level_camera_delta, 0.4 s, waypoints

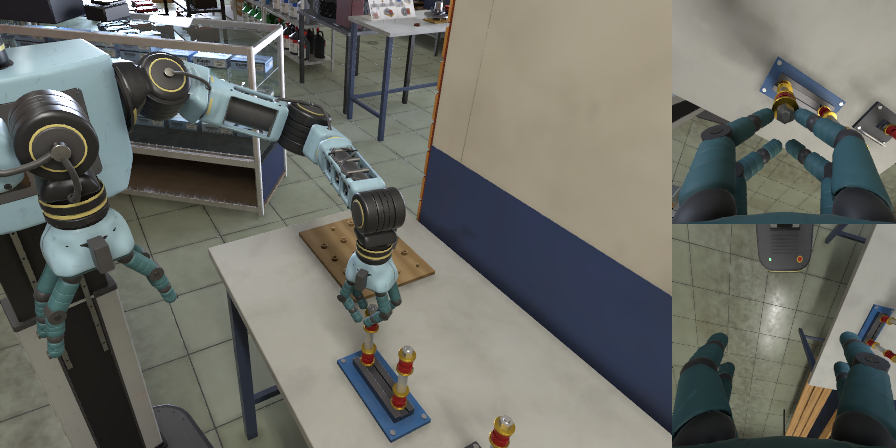R -252 410 407, 0 100 0, 74 0 67, 112, tips 19 -66 131, 19 66 131, -19 66 131, -19 -66 131. L 78 620 623, 0 100 0, 87 0 -50, 20, tips 18 18 131, 19 -18 131, -19 -10 128, -19 9 128. Base. Camera 802, 2 57 82, 100 -3 0

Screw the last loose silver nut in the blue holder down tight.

L521500500500373499503t500501500i500499500m500491503r500509503 B500500500
